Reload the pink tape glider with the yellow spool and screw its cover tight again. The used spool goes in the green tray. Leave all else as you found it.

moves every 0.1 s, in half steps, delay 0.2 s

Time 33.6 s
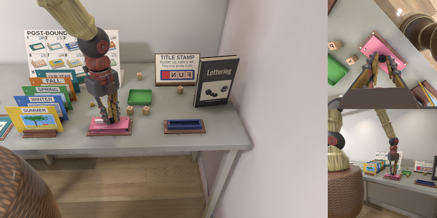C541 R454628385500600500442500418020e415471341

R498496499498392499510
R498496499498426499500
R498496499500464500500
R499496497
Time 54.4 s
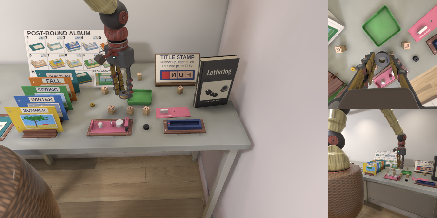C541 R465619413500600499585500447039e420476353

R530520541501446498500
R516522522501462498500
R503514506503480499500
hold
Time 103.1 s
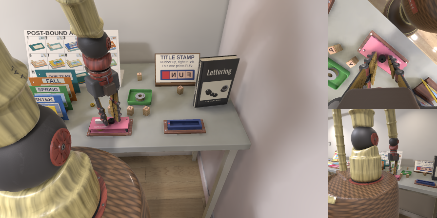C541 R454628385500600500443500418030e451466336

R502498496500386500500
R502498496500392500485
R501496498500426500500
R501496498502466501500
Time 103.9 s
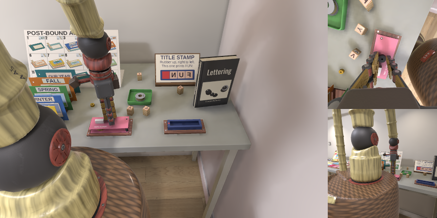C541 R454628385500600500532500405020e451466336

R501498498500610500500
R501498498500614500500
R502498496500614500500
R502498496501608503510
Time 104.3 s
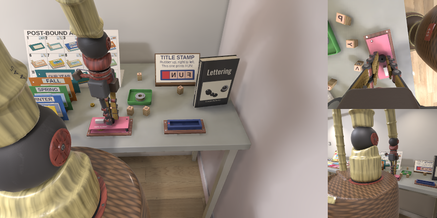C541 R454628385500600500473500404020e451466336

R502498496501574503509
R500498496500534500500
R499498497500510500500
R501496498500502500500
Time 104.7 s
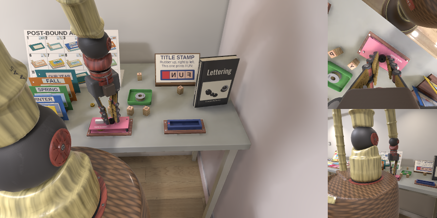C541 R455628385500600500422500438020e451466336

hold
hold
R501498498
hold
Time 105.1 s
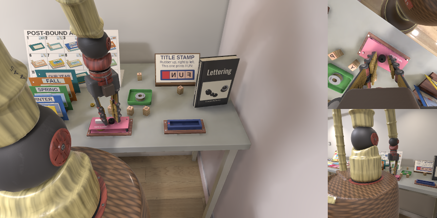C541 R454628385500600500420500439029e451466336

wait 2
R501496498500454500500
R502496496500410500500
R502498496500388500500
R502498496501386498500
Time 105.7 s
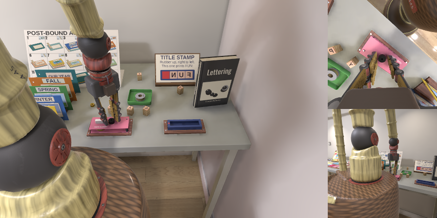C541 R454628385500600500435500424029e451466336

R501498498501384498500
R499496497500392500486
R501496498500428500500
R501496498500466500500
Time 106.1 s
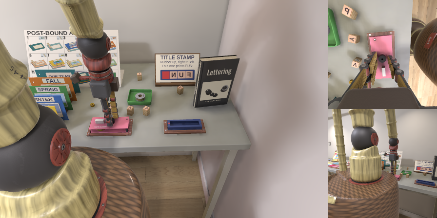C541 R454628385500600500519500402029e451466336

R501496498500490500500
R501496498500506500500
R501496498500546500500
R501496498500588500500
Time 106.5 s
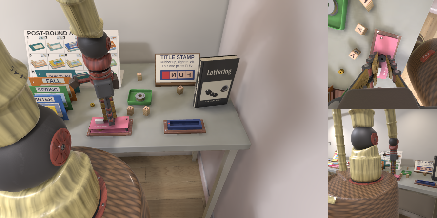C541 R454628385500600500532500405020e451466336

R501496498502610501500
R501498498502614501500
R502496496501614503500
R502496496499608502510
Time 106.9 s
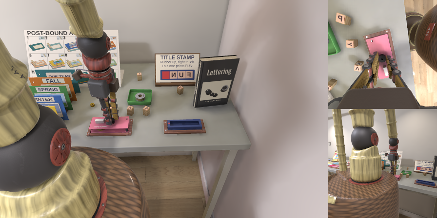C541 R454628385500600500473500404020e451466336

R502498496500574500509
R501498498500534500500
hold
R501496498500494500500
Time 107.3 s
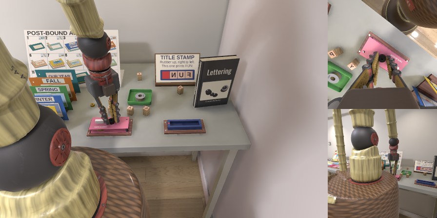C541 R454628385500600500421500439021e451466337

R502496496500454500500
R501498498500412500500
R501498498500390500500
R501498498501386498500
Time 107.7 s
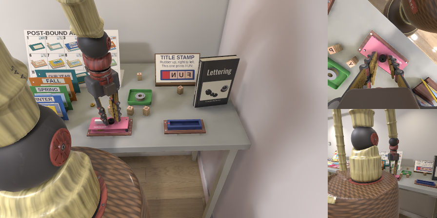C541 R454628385500600500443500418029e451466337

R502496496501386498500
R500496496500392500486
R501496498500426500500
R501498498500466500500
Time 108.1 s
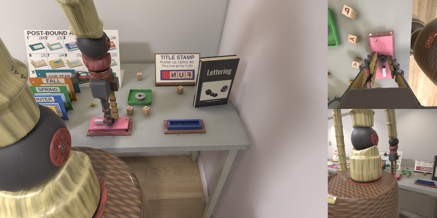C541 R454628385500600500519500402029e451466336

hold
R502498496500506500500
R502496496500546500500
R501496498502588501500
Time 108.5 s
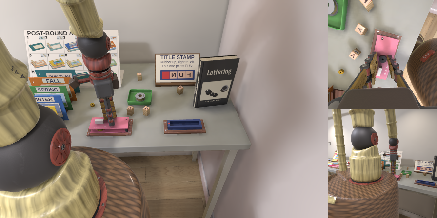C541 R454628385501600500532500405021e451466337

R501496498502610501500
R501496498501614503500
R501496498499614502500
R501496498500608500510
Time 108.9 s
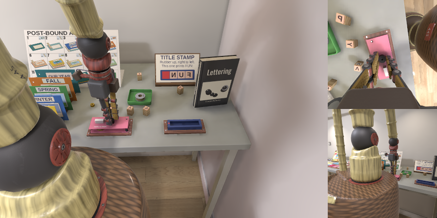C541 R454628385500600500464500407020e451466336

R501498498500572500509
R501496498502534501500
hold
R502496496500496500500
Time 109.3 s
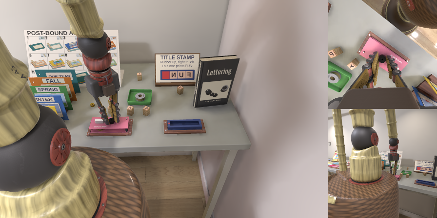C541 R454629385500600500422500438022e451466337

R502498496500454500500
R501498498500412500500
R501498498501390498500
R501498498501386498500
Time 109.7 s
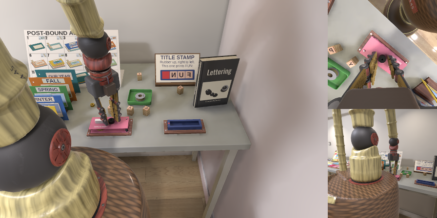C541 R454628385500600500435500424029e451466337

R500496496500386500500
R502496496500392500486
R501498498500426500500
R501498498500466500500
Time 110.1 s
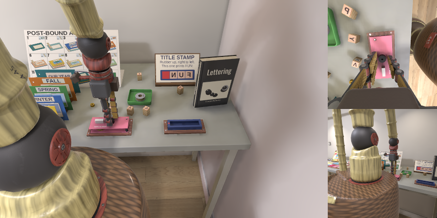C541 R454628385500600500519500402029e451466336

R501498498500490500500
R502496496500506500500
R502496496500546500500
R501496498500588500500
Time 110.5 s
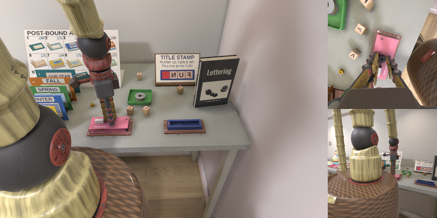C541 R454629385500600500534500406020e451466337

R501496498502610501500
R501496498502614501500
R501496498502614501500
R501498498499608502510
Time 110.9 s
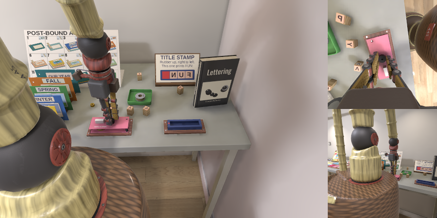C541 R454629385500600500464500407020e451466337

R501498498499574502509
R501496498500534500500
R502496496500510500500
hold
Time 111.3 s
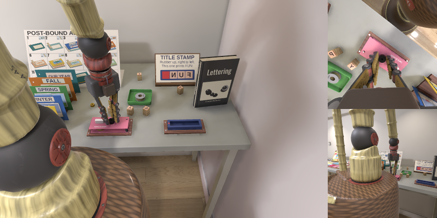C541 R454629385500600500422500438020e451466337

hold
R501498498
hold
hold
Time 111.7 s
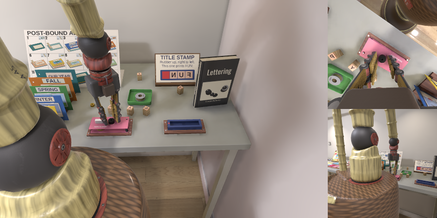C541 R454628385500600500420500440029e451466337

hold
R501496498501454498500
R501496498501408498500
R500498496500386500500
R502498496500386500500
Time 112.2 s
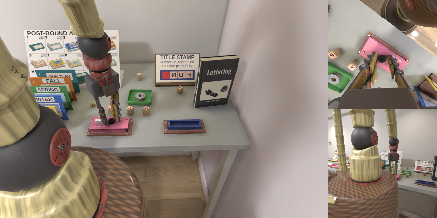C541 R454628385501600500435500424029e451466337

R501498498500386500500
R501496498500392500486
R501496498500428500500
R502496496500466500500
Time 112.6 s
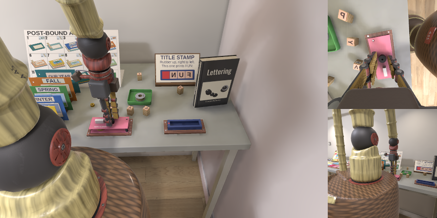C541 R454629385500600500510500401029e451466337

hold
R501498498500506500500
R501498498500546500500
R501498498502586501500
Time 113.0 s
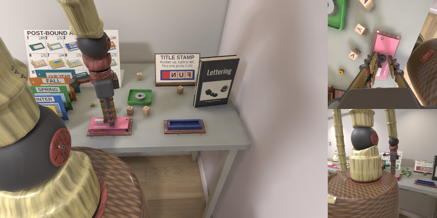C541 R454628385500600500533500406025e451466337

R501496498502610501500
R501496498501614503500
R501498498499616502500
R501498498500608500510
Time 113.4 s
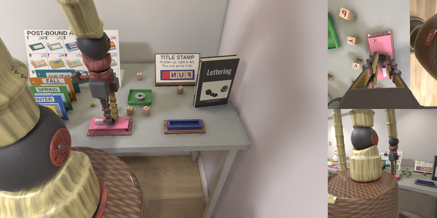C541 R454629385500600500474500404020e451466337

R502498496500572500509
R502498496500534500500
hold
R501496498500496500500
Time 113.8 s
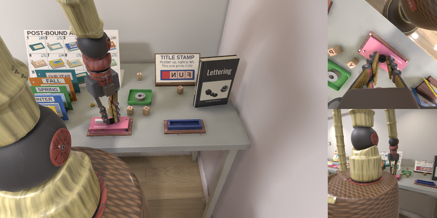C541 R454629385500600500423500436020e451466337

R501496498500454500500
R501496498500412500500
R499498497500390500500
R501498498500386500500
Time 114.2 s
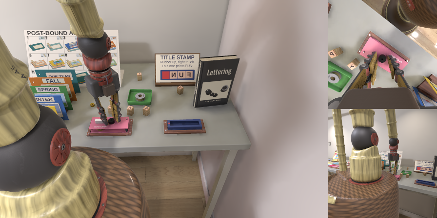C541 R454628385500600500428500430029e451466337

R502498496500386500500
R502496496500392500500
R502496496500426500500
R501496498502466501500
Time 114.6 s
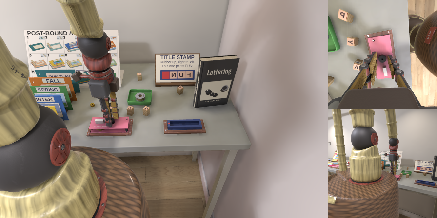C541 R454629385500600500510500400029e451466337

R501498498502490501500
R501498498500498500500
hold
R501496498500502500481
